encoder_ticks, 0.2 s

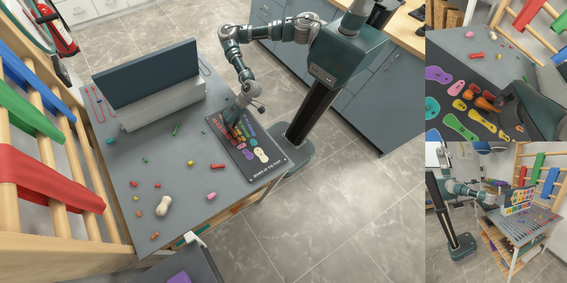R joints 71 49 -91 123 34 -77 87, 500 -98 831, 2 4 -100, 100 -9 2, 1, tips 15 35 124, 16 57 125, 6 45 63, -10 43 56, -22 42 51. Torso joints 638. Base. Camera 878 309 1692, -26 -41 -88, -82 58 -2
2861,2609,1018,3444,2433,1170,3033,1,15,35,124,16,57,125,6,45,63,-10,43,56,-22,42,51,638,0,0,2048

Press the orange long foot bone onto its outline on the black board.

2855,2610,1015,3439,2425,1176,3033,0,16,44,122,17,49,122,6,45,63,-10,42,56,-21,41,51,638,0,0,2048
